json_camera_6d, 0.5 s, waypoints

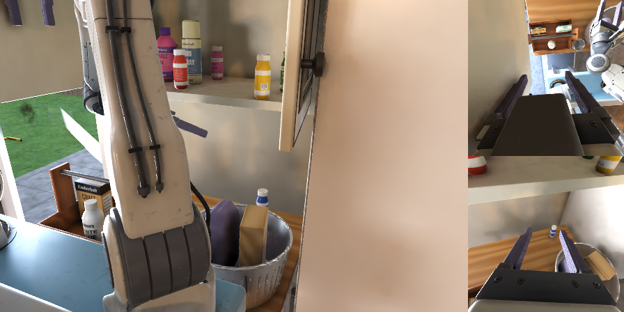R -99 -64 811, 60 22 77, 71 28 -64, 58. L -401 -272 665, -1 93 37, 93 15 -34, 80. Camera 1574, 1 -93 -37
{"right": {"position": [-0.099, -0.064, 0.811], "rotation": [0.354, -0.935, -0.010, 0.714, 0.277, -0.643], "gripper": 0.058}, "left": {"position": [-0.401, -0.272, 0.665], "rotation": [0.369, -0.341, 0.864, 0.929, 0.147, -0.339], "gripper": 0.080}}

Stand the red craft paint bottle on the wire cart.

{"right": {"position": [-0.142, -0.192, 0.790], "rotation": [0.246, -0.958, 0.145, 0.898, 0.169, -0.406], "gripper": 0.058}, "left": {"position": [-0.401, -0.272, 0.665], "rotation": [0.369, -0.342, 0.864, 0.929, 0.147, -0.339], "gripper": 0.080}}
